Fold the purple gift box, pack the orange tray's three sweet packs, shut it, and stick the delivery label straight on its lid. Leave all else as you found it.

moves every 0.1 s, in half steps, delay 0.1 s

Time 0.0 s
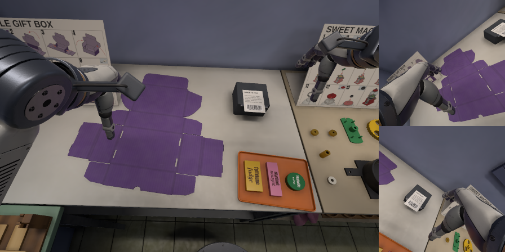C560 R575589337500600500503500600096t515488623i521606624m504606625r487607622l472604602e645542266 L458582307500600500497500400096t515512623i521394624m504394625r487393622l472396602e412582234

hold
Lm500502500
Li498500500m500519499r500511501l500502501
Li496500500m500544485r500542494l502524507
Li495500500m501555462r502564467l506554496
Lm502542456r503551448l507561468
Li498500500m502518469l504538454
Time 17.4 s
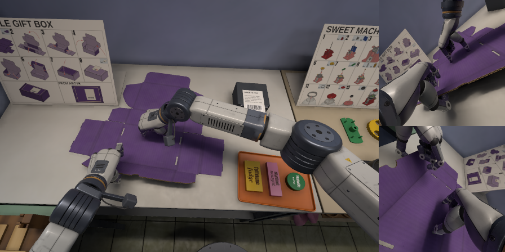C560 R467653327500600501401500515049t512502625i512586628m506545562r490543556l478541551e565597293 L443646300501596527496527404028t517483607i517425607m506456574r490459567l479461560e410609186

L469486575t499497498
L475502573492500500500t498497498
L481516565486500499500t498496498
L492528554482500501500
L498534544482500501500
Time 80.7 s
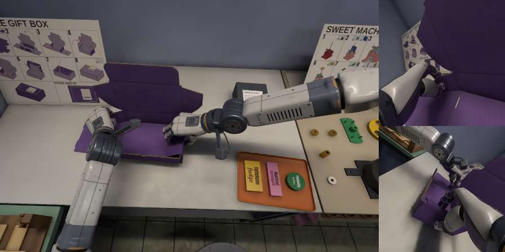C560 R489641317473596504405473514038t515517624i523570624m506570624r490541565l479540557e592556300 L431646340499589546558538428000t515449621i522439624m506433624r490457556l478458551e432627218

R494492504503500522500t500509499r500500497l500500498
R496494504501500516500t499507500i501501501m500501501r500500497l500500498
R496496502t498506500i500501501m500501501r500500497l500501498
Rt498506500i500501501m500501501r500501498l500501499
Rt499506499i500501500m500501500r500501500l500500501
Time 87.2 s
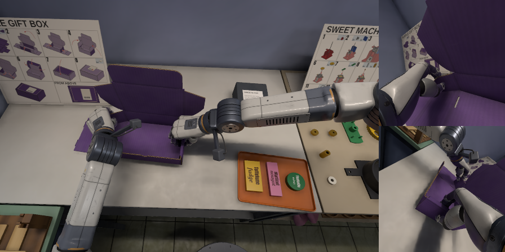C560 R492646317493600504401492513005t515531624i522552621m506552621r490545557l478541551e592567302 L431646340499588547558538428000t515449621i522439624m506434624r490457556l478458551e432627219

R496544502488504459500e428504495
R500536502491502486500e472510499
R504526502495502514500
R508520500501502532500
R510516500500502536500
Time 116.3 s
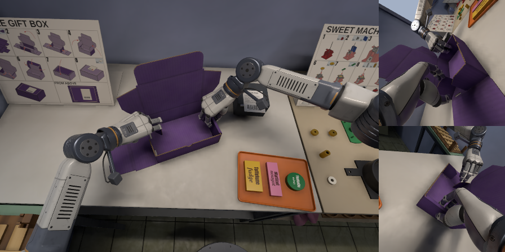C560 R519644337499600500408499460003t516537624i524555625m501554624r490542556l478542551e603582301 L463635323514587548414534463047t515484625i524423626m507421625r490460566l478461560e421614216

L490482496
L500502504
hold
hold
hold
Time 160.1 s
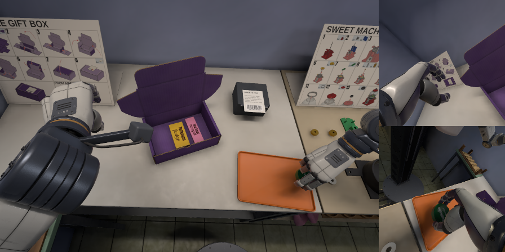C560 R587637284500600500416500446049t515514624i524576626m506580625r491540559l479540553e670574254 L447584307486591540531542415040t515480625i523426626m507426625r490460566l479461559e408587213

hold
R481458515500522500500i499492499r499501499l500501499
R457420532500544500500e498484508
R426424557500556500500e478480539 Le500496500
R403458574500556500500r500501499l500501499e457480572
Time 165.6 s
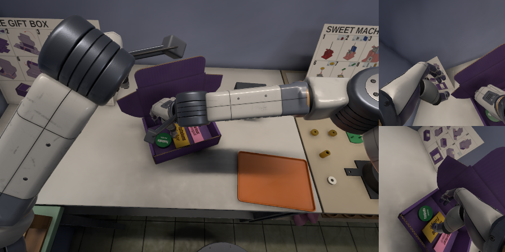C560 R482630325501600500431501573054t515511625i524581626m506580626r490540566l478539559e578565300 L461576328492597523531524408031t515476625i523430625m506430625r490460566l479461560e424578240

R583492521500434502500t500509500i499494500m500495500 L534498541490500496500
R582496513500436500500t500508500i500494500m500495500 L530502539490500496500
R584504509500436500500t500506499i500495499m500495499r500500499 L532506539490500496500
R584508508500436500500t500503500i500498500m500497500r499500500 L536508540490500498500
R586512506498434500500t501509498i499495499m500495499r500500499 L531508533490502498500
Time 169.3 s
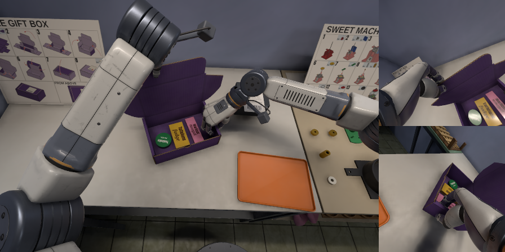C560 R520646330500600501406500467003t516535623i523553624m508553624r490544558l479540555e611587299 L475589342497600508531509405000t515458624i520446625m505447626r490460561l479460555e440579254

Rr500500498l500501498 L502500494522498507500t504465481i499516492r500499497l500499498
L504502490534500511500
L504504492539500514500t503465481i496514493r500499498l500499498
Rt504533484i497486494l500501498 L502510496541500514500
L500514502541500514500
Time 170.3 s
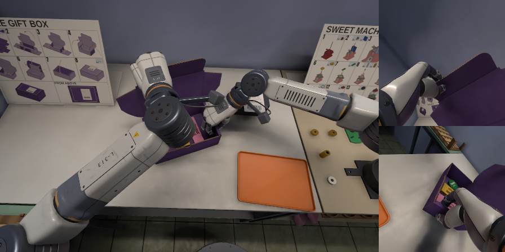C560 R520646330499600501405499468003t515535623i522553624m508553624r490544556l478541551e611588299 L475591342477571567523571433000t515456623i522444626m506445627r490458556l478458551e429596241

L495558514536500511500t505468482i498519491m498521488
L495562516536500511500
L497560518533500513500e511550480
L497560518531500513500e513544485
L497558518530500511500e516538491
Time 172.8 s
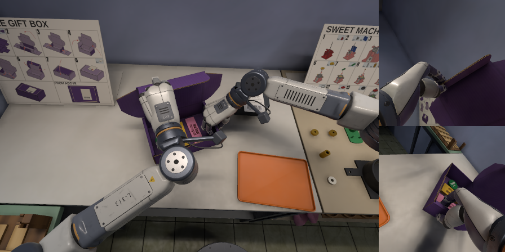C560 R520647330499600500405499468003t515535623i522553624m508553624r490544556l478541551e611586299 L478597333473556579518583447000t516457624i523445626m507445626r489457556l478458551e428607234

L500498502t501490497i499504499m499505498
L500496496496500498500t500501500i500499500m501499500
L502494488t501503500i500497500m503497500
L509488472498500498500t500504500i500495500m501495500
L508484458496500498500t500517499i500484500m500485499r500502504l501502503
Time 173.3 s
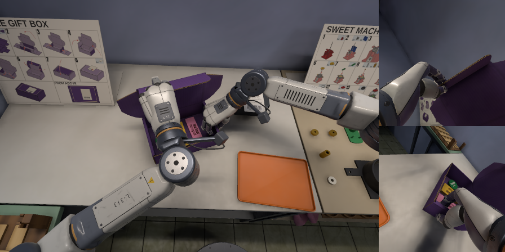C560 R520647330499600500405499467003t515535623i522553624m508553624r490544556l478541551e611586299 L479595330474558577518582445004t515461625i523442626m506442626r489457556l478458551e428606234

L473490439493504488500t500528500i500477500m500475499l501503505e458488454
L429504427487508475500t500535500i500468500m500473500r500502507l500501503e424480405
L395526430484512461500i500477499m500477499r500500504l500501505e408472362
L384540443480516453500r500500504e415460342
L379546467478516449500i500497499m500494499l501501504e430446345
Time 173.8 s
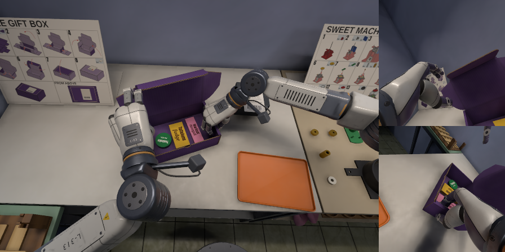C560 R520647330499600501405500468003t515535623i522553624m508553624r490544556l478541551e611586299 L462599313495570571532569435076t515498625i523407625m506408625r490459563l478461557e411601209

R504522500 L376546487478516449500r500500502e451436368
L375544511478516449500r500500502
L381540531478516449500
L402530554482514455500r500501501e492462502
L429522567486512461500
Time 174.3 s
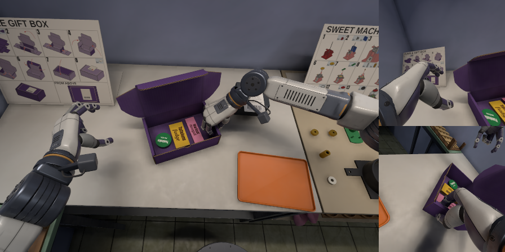C560 R520647330499600500405500468003t515535623i522553624m508553624r490544556l478541551e611586299 L435609315536575556545538419078t515500625i523407625m506407625r490459566l479461559e403588190

L449518574487510467500
L460522588485510465500e520524587
L474526607482512459500e539548618
L507534614486512463500e553550628
L548538608493508480500e555532612
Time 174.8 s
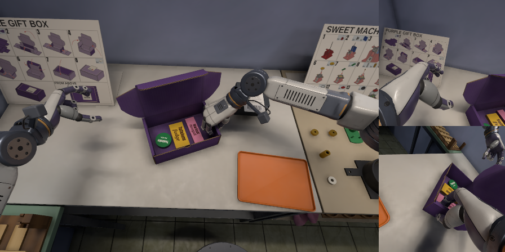C560 R520647330500600500405500467003t515535623i522553624m508553624r490544556l478541551e611586299 L428613337564565542545513412078t515500625i523407625m506407625r490460566l479461559e410593214

L568538589e548518586
L565532565
L542522540
L519512519
hold
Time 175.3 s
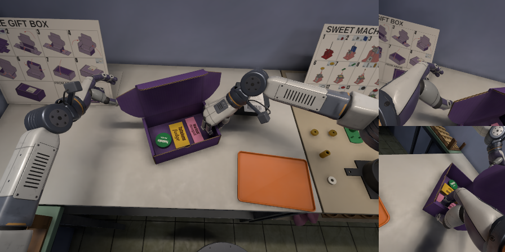C560 R520647330499600500405500467003t515535623i522553624m508553624r490544556l478541551e611586299 L440620351566564540544511411078t515500625i523407625m506407625r490460566l479461559e419596228

hold
L500504502
hold
L500506504
hold
L500506504
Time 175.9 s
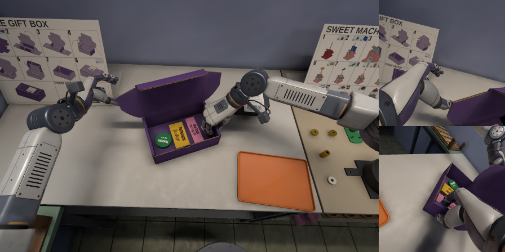C560 R520647330499600500405500467003t515535623i522553624m508553624r490544556l478541551e611586299 L440620351566564540544511411078t515500625i523407625m506407625r490460566l479461559e419597228

hold
hold
hold
L505502476t500496500i500506500m500505500
L514500449
L521500435t500496500i500506500m500505500
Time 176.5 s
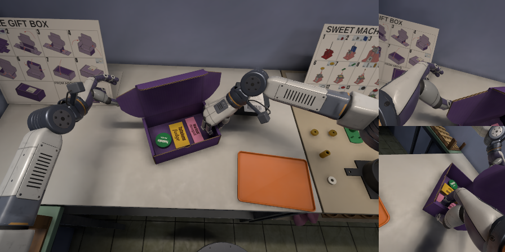C560 R520647330499600500405499467003t515535623i522553624m508553624r490544556l478541551e611586299 L441620350566564540544511411076t515499625i523408625m506407625r490460566l479461559e418597226

L528496441t500497499i500506500m500505500
L544498452t500497499i500506500m500505500
L558498464t501497500i500505500m500505500
L567500481t501495500i500505500m500505500
L568502495t502495500i500505500m500505500e504502508
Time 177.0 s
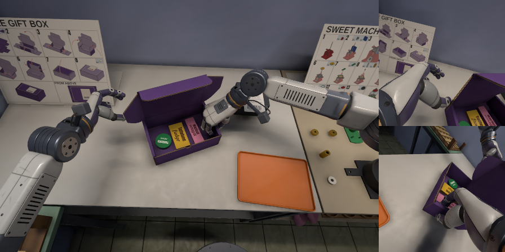C560 R520647330499600500405500467003t515535623i522553624m508553624r490544556l478541551e611586299 L449619335565564541544512411058t513489624i523418625m506416625r490460566l479461559e411595214

L560504508t502496500i500505500m500505500
L545504516t502497500i500505500m500505500
L535504519t502497501i500504500m500505500
L529504521t502497501i500504500m500505500
L523506523t502497500i500504500m500505500
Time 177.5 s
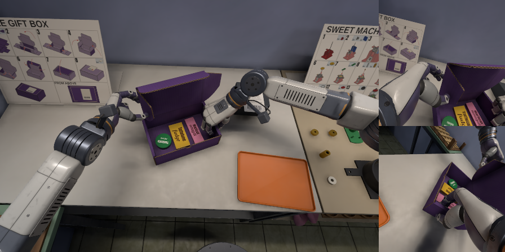C560 R520647330499600500405500467003t515535623i522553624m508553624r490544556l478541551e611586299 L462619336566564540544511411043t513482624i523425625m506424625r490460566l479461559e413597217

L517506523t502496500i500504500m500505500
L513506523t501496500i500504500m500505500
L509506520t501502500i500504500m500505500
L505506518i500504500m500505500
L503506514i500504500m500505500
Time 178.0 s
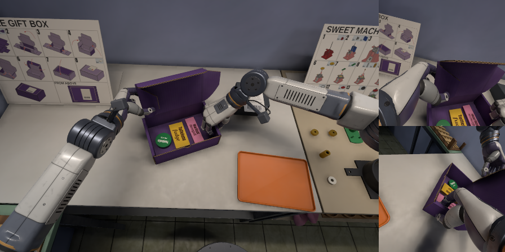C560 R520647330499600500405500467003t515535623i522553624m508553624r490544556l478541551e611586299 L466620340566564540544511411032t514478624i523431625m506431625r490460566l479461559e416598222

L501506512i500504500m500505500
L502506510i500504500m500505500
L502506510i500504500m500505500
Li500504500m500505500
Li500504500m500505500
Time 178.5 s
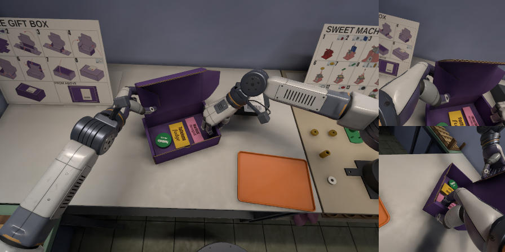C560 R520647330499600500405500467003t515535623i522553624m508553624r490544556l478541551e611586299 L467620342566564540544511411028t514482624i523438625m506440625r490460566l479461559e417599224

L500504500i500505500m500505500
L502504498i500499500m500505500
L504504496t501492499i500502499m500503498
L504504498t502477495i499509496m499508495r500500498l500500498
L504504498t504465490i498515494m499514491r500500497l501500497
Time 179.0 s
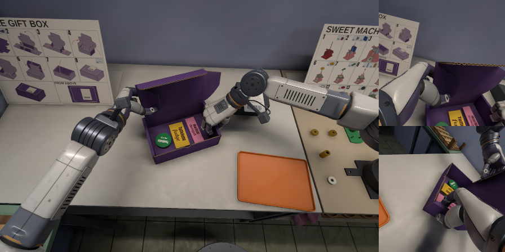C560 R520647330499600500405500467003t515535623i522553624m508553624r490544556l478541551e611586299 L467621341566564540544511411023t514480624i523441625m507444625r490460566l479461559e416599223

Lt504467488i497516493m499516490
Lt502478491i497515494m498517491r500500497l501499497
Lt501485495i498512496m499514494r500500497
L498504502l500500498
Lt501486496i497508497m500511495r500499497l500500498
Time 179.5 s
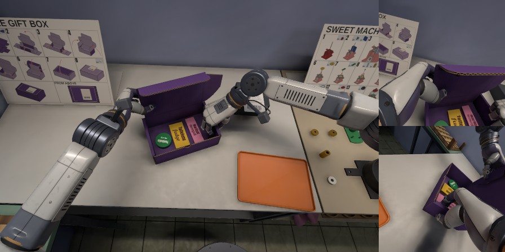C560 R520647330499600500405500467003t515535623i522553624m508553624r490544556l478541551e611586299 L468620341566564541544511411003t515467622i524449623m504450624r490460561l479460555e416599223

Lt502483494i497508496m501511493l500499498
Lt502478492i496510495m501514492r500499497l500499498
Lt502475490i496512494m500515491l500499498
Lr500499498
Lt502472488i498517493m498519489l500499499
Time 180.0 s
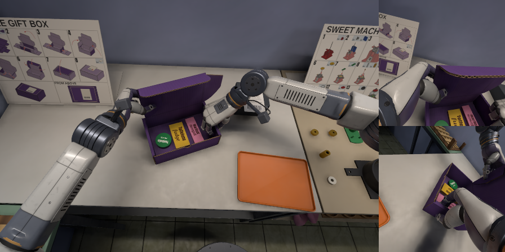C560 R520647330499600500405500467003t515535623i522553624m508553624r490544556l478541551e611586299 L468620340566564540544511411002t515467622i520449623m506450624r490459558l478459552e416599222

Lr500499499
hold
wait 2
Rt502523491i499490496m498490495 Lt501480493i498510495m499512493r500499499
Rt500505498i500498499m499498499 Lt500495499i500502499m500503499r500500499
Rt500498500i500502500m500501500 Lt500501500i500498500m500499500r500501500
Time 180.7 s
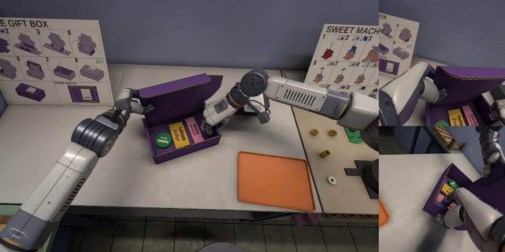C560 R520647330499600500405500467004t515535623i523553624m508553624r490544556l478541551e611586299 L467620340566564541544511411002t515468623i523451624m506451625r490457556l478458551e416599222

Rt500497500i500504500m501503500 Lt500503500i500496500m500496500r500501501
R504520500t500495500i500507500m501509500r500499502l500500501 Lt500506500i500492500m500491500l500500501
Rt500482500i500519501m500522500r500499505l501498503 Lt500516500i501480500m500479500r500501502l501502503
Rt500469500i500526502m500531501r500496508l500499504 Lt500516501i500479500m499480499r500501506l501502505
Ri500530501m499525502r499498510l501498504 Lt500514501i500483500m500486500r500501505l500501504
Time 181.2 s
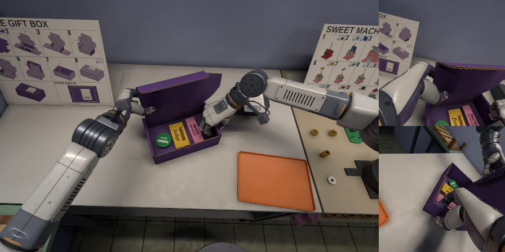C560 R520647330499600501405500467021t515527624i523562625m508564624r490543555l478541552e611587299 L468621340566564540544511411021t515476623i523440625m506440625r490459557l478459552e416599222

Rt500484500i501521500m499518501r499498510l501499505 Lt500508500i500495500m500496500l500500502
Rm498509500r500499510 Li501502501m501501501r500500502l500500502
Rr500499509l501500503 Lt501500500r500500502
Rr500500510 Lt501498500m500501500r500500502
Rr500500511l500500502 Lt501496501i500501500r500500502l500500502
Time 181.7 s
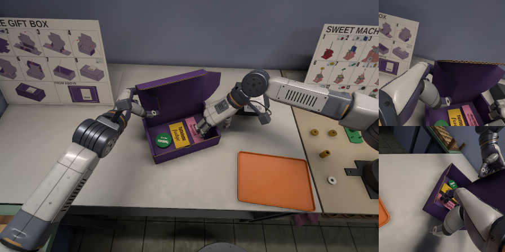C560 R521646330499600502405499468078t515500624i524593626m506593625r490539560l479539558e611586299 L468621340566564540544511411048t514490624i524427626m507428626r490460563l478460557e416599222

Rr500501512 Lt501495501r500500502
Rr500502513 Lt501495501
Lt501495500
Rr499504512 Lt501492499i499504499m500503499
Rr499505512 Lt500492499m500504499r500500499l501500499
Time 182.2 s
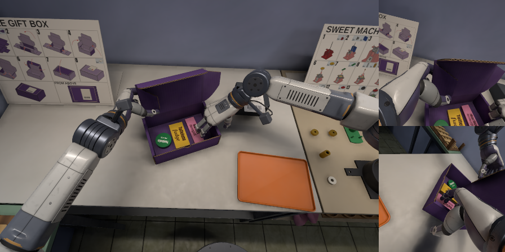C560 R521646330498600502405499468078t515500624i524593626m506593625r491538565l479539560e612586299 L468620340566564540544511411043t515485625i524428626m506428625r490460566l478460559e416599222

L490504502t500492499i500505499m500504499r500500498l501500498
Rr499505511 L466500491i500504500m500503500r500500497
R496528500r499505511 L437496477t500495500m500503500r500500497l500500498
R496516500 L411490468i500503500r500500497l500500498e464466446
R496494500r499505510 L410488460500506504500m500502500r500500497l500500498
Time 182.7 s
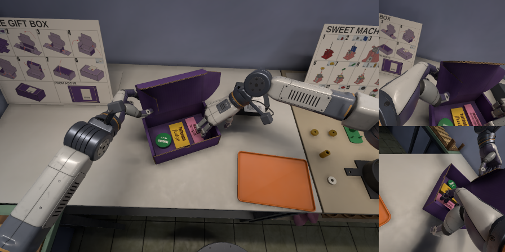C560 R521645330497600503405498468078t515500624i524593626m506593625r490539567l479539560e612586299 L460619336566564541544511411028t515477624i523434625m506434624r490460563l479460557e412596216

R496456498 L442490452503524516500t500502501i500494501m500494501r500499503l500501503
R500424500494504498500r499502505 L476496443505544528500l500501503
R512418506486522507500r500498495 L499494438506554536500
R526436511477542515500r501495493e553482488 L501494434508556538500t500501500i500498500r500500502l500500502
R531454517471552521500r501497491e563492483 L507498436506556538500
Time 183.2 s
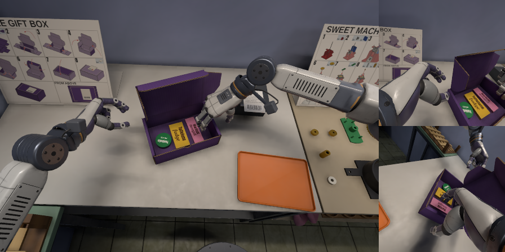C560 R521633330498600497404497473078t515500624i524593626m506593625r489543575l479539560e614581299 L449618324562574527519519404034t515478625i523429626m506429625r490459565l479461559e407591207

R535462525471554521500r501498496 L511504438506558538500
R537468532471554521500r500500498 L522512445506558540500
R539474536471554521500r500500499 L536524457506558538500
R540478540471556521500 L551532476506558538500
R540482542471554521500 L560538495506558538500
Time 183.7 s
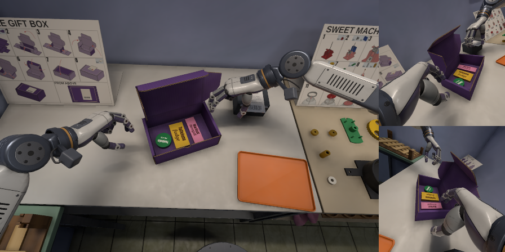C560 R529623336474594479405479522078t515500624i524593626m506593625r490540567l479539560e630581294 L453620309542591506464522409035t515478625i523428626m506428625r490459566l478461560e407591205

R540484540473554521500e549500472 L562542505506556540500
R540484540473554521500e547494472 L560540507506556538500
R540486538473554521500e543490474 L550530506506556538500
R538486538473554521500e539484476 L536522504507550534500
R538486538471554521500 L520510503505532522500
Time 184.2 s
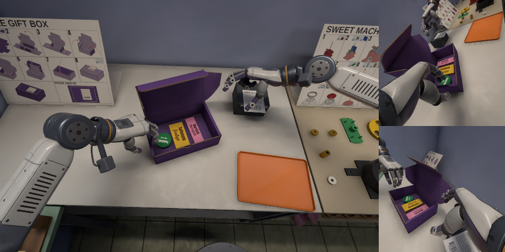C560 R538618346447581477432475569078t515500624i524593626m506593625r490540567l479539560e642581287 L466630308510600498420507440035t515478625i523428626m506428625r490459566l478461560e413592221

R537486536473554521500
R529490527475550519500
R519494519477546517500
R512496510481534513500
hold
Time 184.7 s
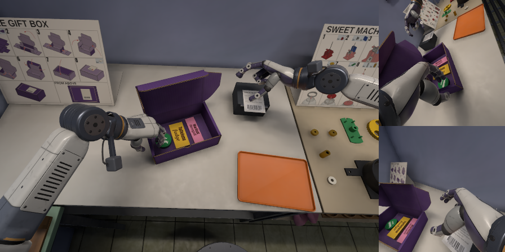C560 R546615355425565490476487596078t515500624i524593626m506593625r490540567l479539560e649570282 L468631309500600500412500452035t515478625i523428626m506428625r490459566l478461560e415592225

hold
hold
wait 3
L500500498
L500498498
hold
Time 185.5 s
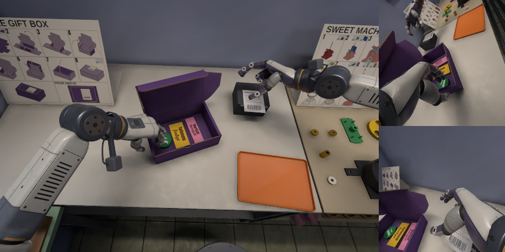C560 R546614355423564492480489597078t515500624i524593626m506593625r490540567l479539560e649569282 L468631308500600500412500452035t515478625i523428626m506428625r490459566l478461560e415592225

hold
hold
R489498536 L498544504t500494500i500506500m500505500e502510498
R475498571 L496582508
R462500591 L496582508t500494500i500506500m500505500
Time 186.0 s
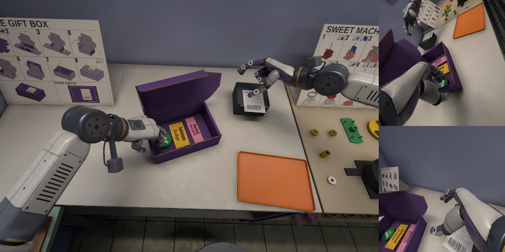C560 R544614361423563492480489597078t515500624i524593626m506593625r490540567l479539560e644572286 L468639309500600500412500452027t515474625i523433626m506432625r490459566l478461560e416594225

R456502588e426530545 L496550506t500495500i500506500m500505500
R445504574e416522547 L500524502t500495500i500506500m500505500
R432510555e412518542 L500514498t500495500i500506500m500505500
R418522535e416516535 L500520496t500495500i500507500m500505500
R413530520e425510525 L498528498t500495500i500507500m500505500
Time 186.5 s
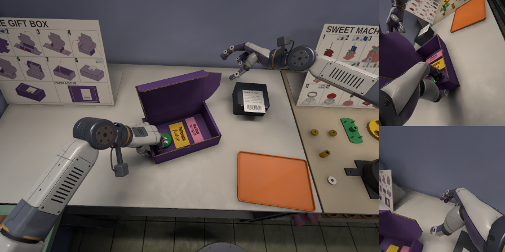C560 R529616378423563491480489597078t515500624i524593626m506593625r490540567l479539560e624579296 L468645310500600501412501452012t515467625i524441626m506439625r491459564l478461560e417597225

R426528507 L498538496t500495500i500507500m500505500
R446520504 L496544496t500499500i500506500m500505500
R470512505 Lt500492498i499505498m500503499
L494542494t502478492i497511495m499508495r499500502l501499498
Lt504466484i496516492m499514492r499500500
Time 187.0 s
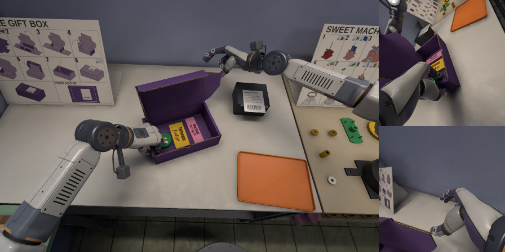C560 R518620378423563492480489597078t515500624i524593626m506593625r490540567l479539560e614581299 L469646311500600504412502452005t515466625i524448626m506444625r490459560l479461560e417598225

Lt505462480i496517490m499515491r499499499l501499497
Lt505462481r500500498
Li494516491r500500499l501500498
Lm498513493r500501499l500500498
R496506508
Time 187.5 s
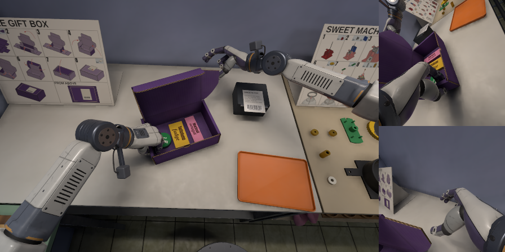C560 R518620378423563492480489597078t515500624i524593626m506593625r490540567l479539560e614580299 L468647310499600503412501453003t514465625i522448625m508446623r490456556l479460556e417598225

R494506508 Ll500500498
R494506506
R496504506 Lm496512494l500499498
hold
hold
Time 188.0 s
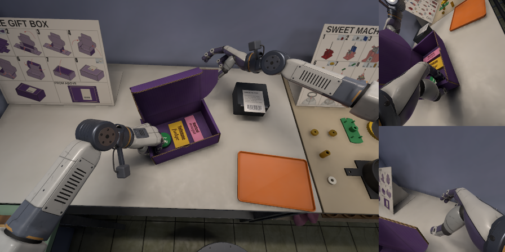C560 R517620379423563492480489597078t515500624i524593626m506593625r490540567l479539560e613581299 L468647310499600502412500452003t514466625i523449625m506446623r489456556l478459553e417598225

R503502478500498500500t500506500i500496500m500495500 Ll500499498
R506500452500496500500
R511498436t500506500i500496500m500495500
R507498438t500506500i500496500m500495500e538432490 Le502514496
R493498440t500505500i500496500m500495500e510408494
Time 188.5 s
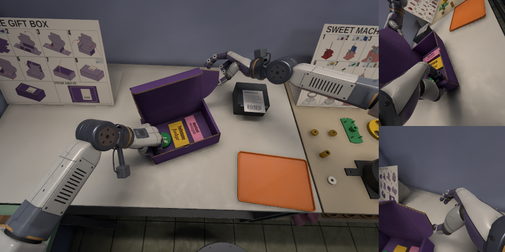C560 R519619369423563491479488597066t515507624i524589626m506588625r490540567l479539560e620576298 L468647310499600502412500453004t513466625i523449625m505446623r489456555l478458551e417598225

R478500441498498500500t501505500i500496500m500495500e476390499
R464502444t501504500i500496500m500495500e446386500
R456504456t502503500i500496500m500495500e426400499
R451504470t502503501i500496500m500495500e430434499
R453506482t502502501i500495500m500495500e446466502
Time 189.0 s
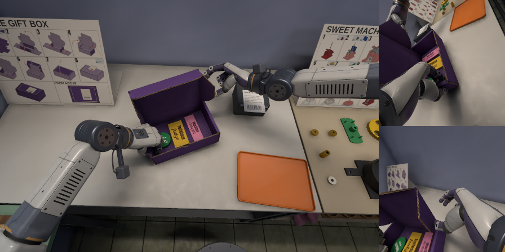C560 R514618355423563490478488597049t513518624i524582626m506580625r490540567l479539560e614551297 L468647310500600502412501452004t513466625i523449625m505446623r490457555l478458551e417598225

R458506492t502502501i500495500m500495500e460486502
R462508498t502503500i500495500m500495500e462490502
R464508502t502503500i500494500m500495500e464494502
R464506506t502504500i500494500m500495500e468500505
R470508509i500494500m500495500e474506505
